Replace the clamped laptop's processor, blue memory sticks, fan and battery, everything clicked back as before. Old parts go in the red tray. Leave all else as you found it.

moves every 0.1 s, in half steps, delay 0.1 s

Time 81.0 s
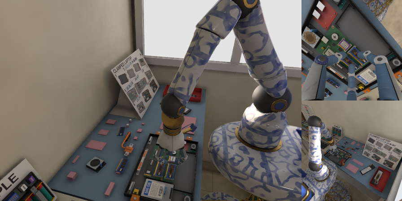C529 R519631376503599514484514402033t500475647i522513647m479512647e556500385

hold
hold
hold
R497514500
R496528498
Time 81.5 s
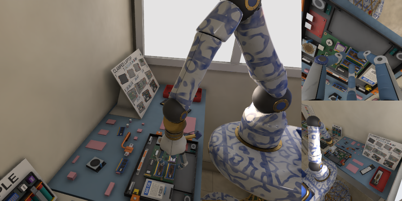C529 R519632375503599514474514405033t500475647i522513647m479512647e555501384

R497530497
R500522500
hold
R501504502
Rm498501500
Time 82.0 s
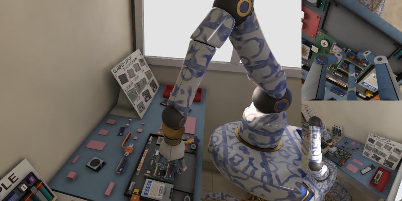C529 R519638375503599514474514405033t500475647i522513647m480512646e551503383

hold
Rt500503500i497498500m499500501
Rt500505500i495497500m498501501
Rt500505500
Rt500505500i500500499
Rt500505500
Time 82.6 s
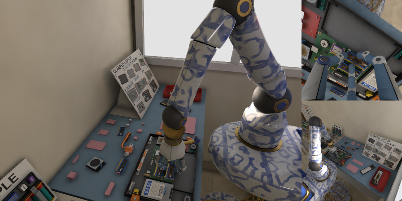C529 R519638375503599514474514404028t500480647i519511647m479512646e551503383

Rt500505500
Rt500501500i499500500m500500501
Rt500504498i494497498m504497498
Rt500505497i492496497m506496497
Rt500505498m506496498
Rt500504498i492496497m507496498
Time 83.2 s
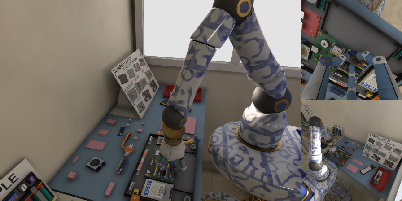C529 R519638375503599514474514405021t500487645i518510645m481510645e551503383

Rt500504498i492496497m508496497
Rt500505498i490495497m509496497
Rt500506497i489495496m510495496
R500498503t500507497i488494495
R500494503
R500490500m511495495
R498488501t500501499
R500494503t500501500
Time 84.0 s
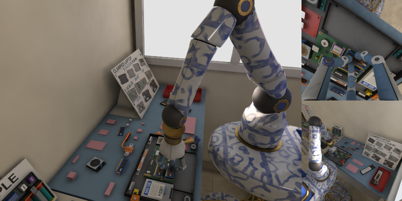C529 R519636375503599514474514405014t500493642i517506645m481508645e552503383

Rt500501500i488497495m512496495
hold
Rt500501500m513497495
Rt500501500i487498495
hold
R500496500i488498495
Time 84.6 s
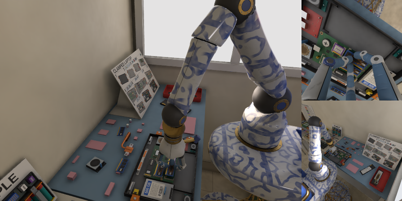C529 R519636375503599514474514405012t500495642i517505645m481506645e552503383

R500488500i489499496m511498496
Rt500499501m511499497
Ri490500497m510499497
R500500500t500499501
hold
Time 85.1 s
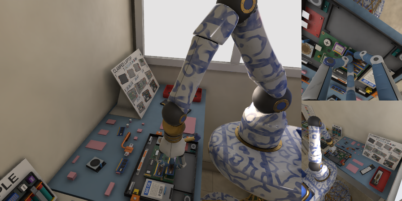C529 R519635375503599514474514405013t500494643i517505646m481506646e553502384

hold
R500496500
R500494500
hold
R501498502
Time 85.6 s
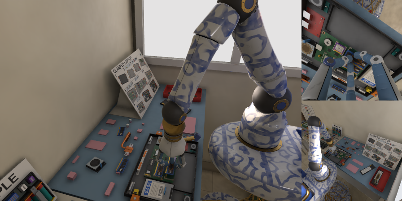C529 R519634375503599514474514405013t500493644i517505646m481506646e554501384

Ri491499497
hold
hold
Rm509499497
hold
